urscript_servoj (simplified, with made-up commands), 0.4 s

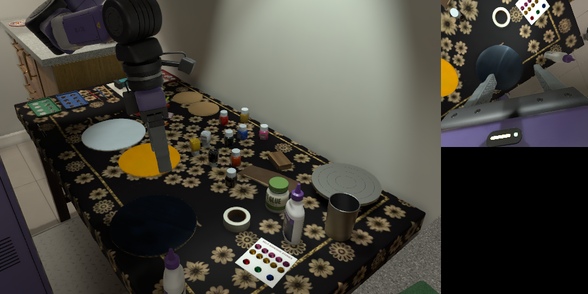R joints 157 63 -71 86 61 -98 -58, 41 -530 228, 3 -12 -99, -37 -92 10, 84. Torso joints 425. Camera -251 -1070 618, 54 65 -53, 77 -64 0
servoj([2.7470, 1.1013, -1.2454, 1.5077, 1.0725, -1.7067, -1.0048])
rq_move(60)
set_torso([0.425])

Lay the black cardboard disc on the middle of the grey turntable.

servoj([2.8600, 0.8464, -1.1190, 1.6711, 0.8256, -1.7092, -0.7053])
rq_move(88)
